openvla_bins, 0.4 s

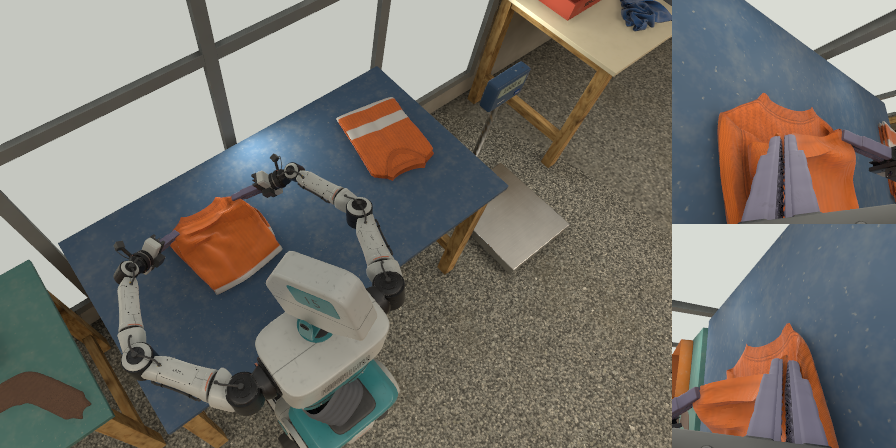R -370 -97 1924, -87 33 37, 46 27 85, 5. L -561 40 1801, 30 -43 85, 47 -72 -52, 3. Base. Camera 1684, 3 -49 -87

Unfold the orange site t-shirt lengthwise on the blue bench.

140 123 105 153 116 116 0 131 125 117 135 124 141 2 128 128 128
